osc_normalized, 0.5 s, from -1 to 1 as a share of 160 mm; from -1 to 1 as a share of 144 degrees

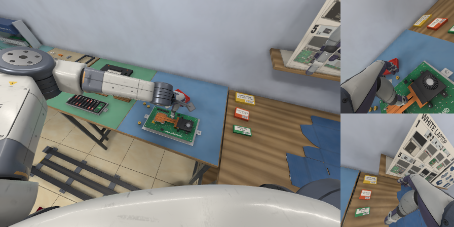R 411 -450 367, 0 0 -100, 62 -79 0, 96, tips 15 -12 123, 21 106 124, 4 106 125, -13 107 122, -28 104 102. L 494 -74 79, 1 0 -100, -83 56 -1, 74, tips 15 -2 125, 24 -91 125, 6 -91 125, -10 -40 66, -21 -39 60. Base. Head -5 54. Camera 123 -6 566, 59 -5 -81, -9 -100 0

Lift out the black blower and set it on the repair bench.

[0.000, 0.000, 0.000, 0.000, 0.000, 0.000, -1.00, 0.000, 0.000, 0.000, 0.000, 0.000, 0.000, 0.000, 0.000, 0.000, 0.000, 0.000, 0.000, 0.000, 0.000, 0.000, -0.309, -0.163, -0.005, 0.000, 0.002, 0.050, -0.55, 0.000, 0.000, 0.000, 0.000, 0.000, 0.000, 0.000, 0.000, 0.000, 0.000, 0.000, 0.000, 0.000, 0.000, 0.000, 0.000, 0.000, 0.000, 0.000, 0.000]
